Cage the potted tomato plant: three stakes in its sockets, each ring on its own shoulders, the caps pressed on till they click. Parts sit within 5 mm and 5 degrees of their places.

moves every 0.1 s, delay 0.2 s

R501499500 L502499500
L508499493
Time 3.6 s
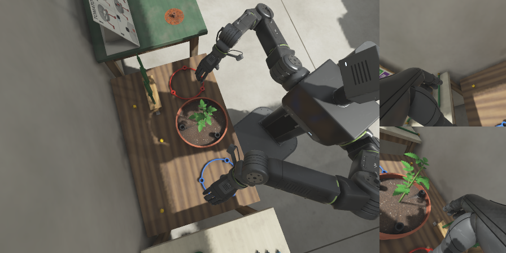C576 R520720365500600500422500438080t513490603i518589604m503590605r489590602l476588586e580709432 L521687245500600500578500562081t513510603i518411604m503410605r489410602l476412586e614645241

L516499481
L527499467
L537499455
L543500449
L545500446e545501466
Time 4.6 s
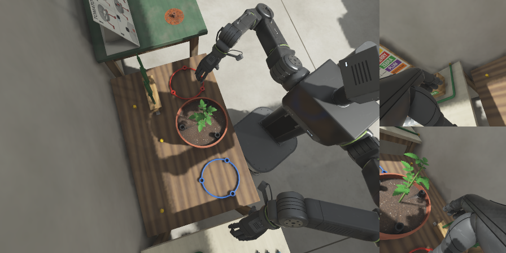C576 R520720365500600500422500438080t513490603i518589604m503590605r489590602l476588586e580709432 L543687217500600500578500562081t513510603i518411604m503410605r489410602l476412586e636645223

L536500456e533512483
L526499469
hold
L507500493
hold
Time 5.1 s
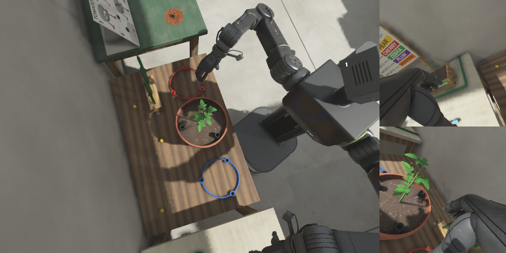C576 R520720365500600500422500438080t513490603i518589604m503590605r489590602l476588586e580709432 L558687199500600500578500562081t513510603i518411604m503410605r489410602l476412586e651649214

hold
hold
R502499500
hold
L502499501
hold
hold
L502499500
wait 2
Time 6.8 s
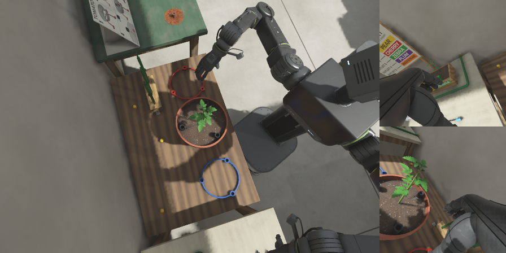C576 R520716365500600500422500438080t513490603i518589604m503590605r489590602l476588586e579707432 L559683198500600500578500562081t513510603i518411604m503410605r489410602l476412586e653648214

R501467500e497471500 L502467500e499471501
R501469500e498472500 L501469500e500472500
R501471500e499472500 L501471500e499472500
R501471500e499472500 L501471500e499472500
R501471500e499472500 L502471500e500472500
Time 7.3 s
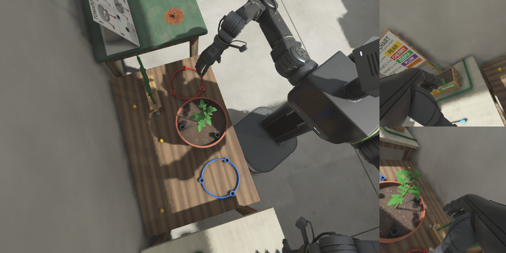C576 R520704365500600500422500438080t513490603i518589604m503590605r489590602l476588586e579696432 L559671198500600500578500562081t513510603i518411604m503410605r489410602l476412586e653636214

R501470500e499471500 L502471500e500472500
R502470500e500471500 L502471500e500472500
R502471500e500471500 L501471500e500472500
R502472500e500472500 L501472500e500472500
R501472500e500472500 L501472501e500472500
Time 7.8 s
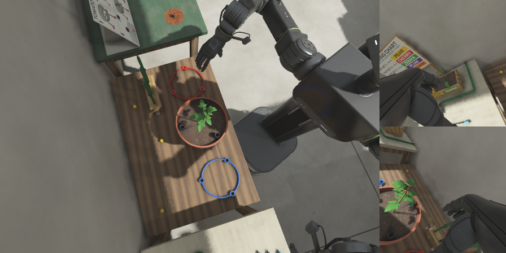C576 R520692365500600500422500438080t513490603i518589604m503590605r489590602l476588586e579684432 L559659198500600500578500562081t513510603i518411604m503410605r489410602l476412586e653625214

R501472500e500472500 L502472501e500472500
R501472500e500472500 L502472500e500472500
R502471500e500472500 L502472500e500472500
R502473500e501473500 L502474500e500473499
R502477500e503473500 L502478500e500474499
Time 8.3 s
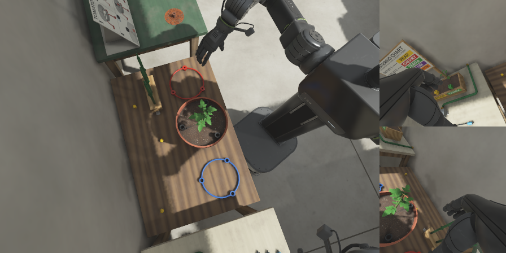C576 R520681365500600500422500438080t513490603i518589604m503590605r489590602l476588586e579673432 L559648198500600500578500562081t513510603i518411604m503410605r489410602l476412586e653613214

R501485500e503480500 L501485500e500481499
hold
hold
L502498500
hold
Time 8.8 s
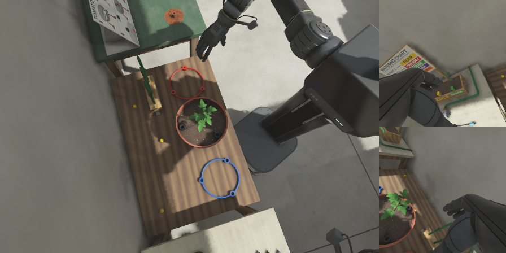C576 R520674365500600500422500438080t513490603i518589604m503590605r489590602l476588586e580664432 L559641198500600500578500562081t513510603i518411604m503410605r489410602l476412586e653604214

hold
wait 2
B498494497
B494482491
B490468485
B486457480
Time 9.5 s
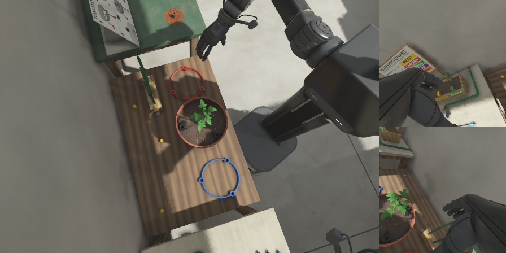C576 R520674366500600501421500438080t513490603i518589604m503590605r489590602l476588586e580664433 L558641199500600500579500562081t513510603i518411604m503410605r489410602l476412586e652604215

B484452476
B484451476
B486456479
B489467484
B493481490
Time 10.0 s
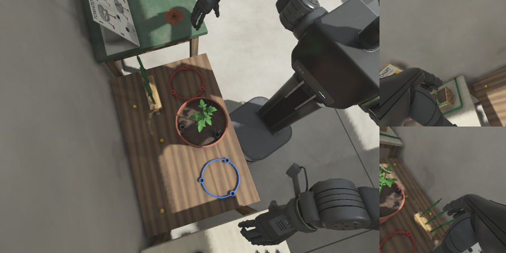C576 R514675402500600500417500445080t513490603i518589604m503590605r489590602l476588586e580664459 L539640232500600499583500555081t513510603i518411604m503410605r489410602l476412586e636604236

hold
hold
hold
hold
hold
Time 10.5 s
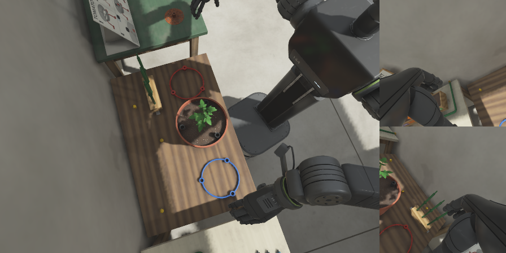C576 R515674409500600500416500446080t513490603i518589604m503590605r489590602l476588586e581663470 L535641239500600500585500553081t513510603i518411604m503410605r489410602l476412586e631604245

hold
hold
hold
hold
hold
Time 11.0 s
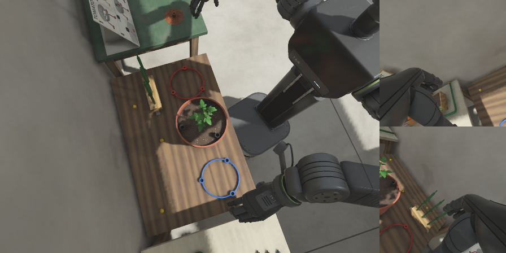C576 R514674411500600500415500447080t513490603i518589604m503590605r489590602l476588586e581664470 L535641241500600500585500553081t513510603i518411604m503410605r489410602l476412586e630604245

R500500500499500500500
R498502500498501499500e498505500
R495503499495501499500e496509498
R492505497493502498500e494514497
R489508495491502498500e491518494
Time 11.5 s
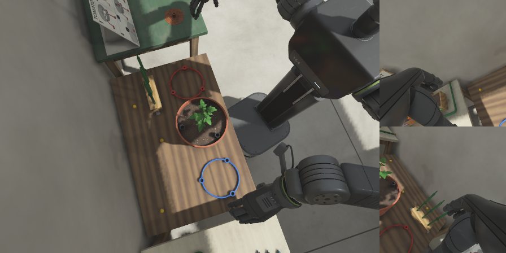C576 R514675410501600499415500447080t513490603i518589604m503590605r489590602l476588586e581664470 L535641240500600500585500553081t513510603i518411604m503410605r489410602l476412586e630604245

R486510492490502497500e487522492
R482513490488502496500e484525490
R479515486487501496500e481527488
R476517482486501495500e476528485
R474518476486500495500e473529482
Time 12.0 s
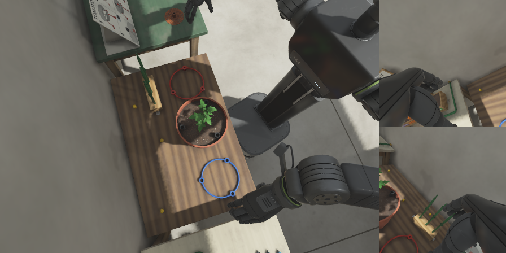C576 R508678407505599485414497449080t513490603i518589604m503590605r489590602l476588586e577671468 L535641240500600500585500553081t513510603i518411604m503410605r489410602l476412586e630604245

R472518470486499494500e467528478
R470518464487498494500e464527475
R469518458488497494500e461524472
R468517452489497494500e458520469
R469515447492496495500e456514467
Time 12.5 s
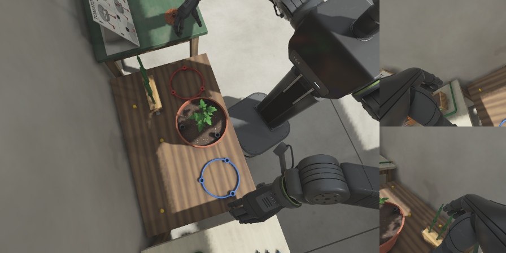C576 R497686395514593467414495449080t513490603i518589604m503590605r489590602l476588586e565682460 L535641240500600500585500553081t513510603i518411604m503410605r489410602l476412586e630604245

R469513444494495495500e454509465
R470510443497495497500e453502464
R471508443500495498500
R472505445503495500500e455489465
R472502450505496501500e457483466
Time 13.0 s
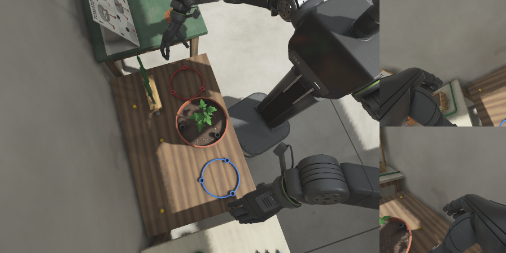C576 R484692374524588460417497444080t513490603i518589604m503590605r489590602l476588586e547687447 L535641240500600500585500553081t513510603i518411604m503410605r489410602l476412586e630604245

R472499456507497503500e460477469
R471496463509499505500e464472472
R470494471511500507500e468468475
R469492480512502508500e472465478
R468489488512504509500e476464481
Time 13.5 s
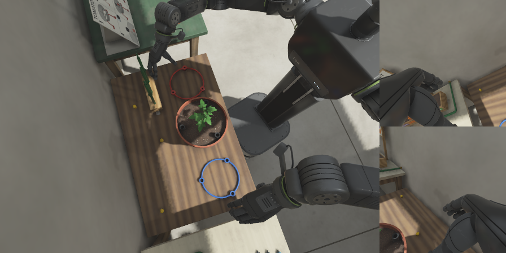C576 R473693357526591468420501439080t513490603i518589604m503590605r489590602l476588586e530680434 L535641240500600500585500553081t513510603i518411604m503410605r489410602l476412586e630604245

R468487496512505509500e480463484
R468485503512506509500e484464487
R468483509512506509500e487464489
R470482513511507509500e490468491
R473482516510507509500e493471494
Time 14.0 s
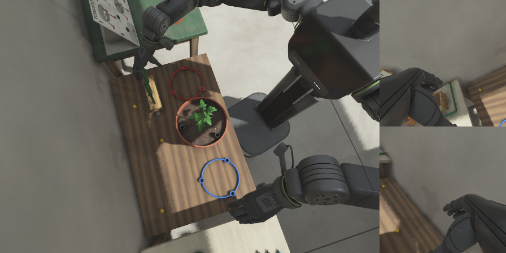C576 R458689352514598485417503444080t513490603i518589604m503590605r489590602l476588586e520666427 L535641240500600500585500553081t513510603i518411604m503410605r489410602l476412586e630604245

R477483517509507508500e495476495
R481484516507506507500e497480497
R485486514506505506500e497485496
R489489511e498489497
R494493507503502503500e497492496
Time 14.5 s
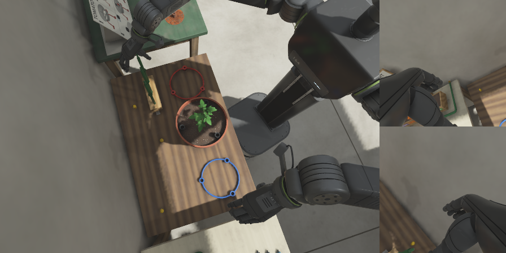C576 R447683359503600497412501452080t513490603i518589604m503590605r489590602l476588586e518655425 L535641240500600500585500553081t513510603i518411604m503410605r489410602l476412586e631604245

hold
hold
hold
hold
R501499500
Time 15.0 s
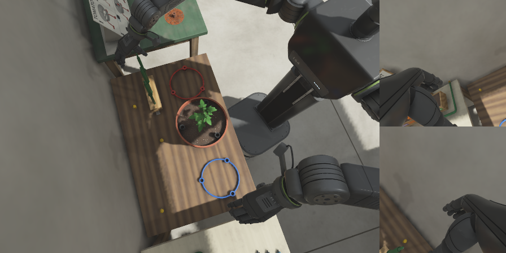C576 R444681361500600500411500454080t513490603i518589604m503590605r489590602l476588586e517651424 L535641240500600500585500553081t513510603i518411604m503410605r489410602l476412586e631604245

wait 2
Rr500498500
Ri501500500m501500500r500479500l501492504
Ri502500500r501454487l503466504
Rm502500500r502451465l506448486
Rr502469455l505458464
Rr501491470l503480464
Rr500499487
